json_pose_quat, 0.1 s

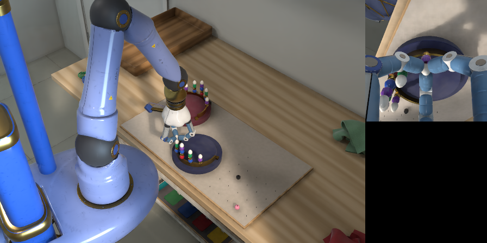R 349 99 76, 0 0 -100, 97 25 0, 7, tips 0 -12 131, 10 6 131, -10 6 131. Base. Camera -158 -833 1141, 36 64 -68, 86 -50 -1
{"arm": {"position": [0.349, 0.099, 0.076], "rotation": [0.001, -0.610, -0.792, -0.001], "gripper": 0.007, "thumb": [0.000, -0.012, 0.131], "index": [0.010, 0.006, 0.131], "middle": [-0.010, 0.006, 0.131]}, "base": [0.000, 0.000, 0.000]}

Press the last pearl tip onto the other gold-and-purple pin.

{"arm": {"position": [0.349, 0.100, 0.070], "rotation": [0.001, -0.611, -0.792, -0.001], "gripper": 0.000, "thumb": [0.000, -0.005, 0.127], "index": [0.001, 0.000, 0.125], "middle": [-0.001, 0.001, 0.125]}}
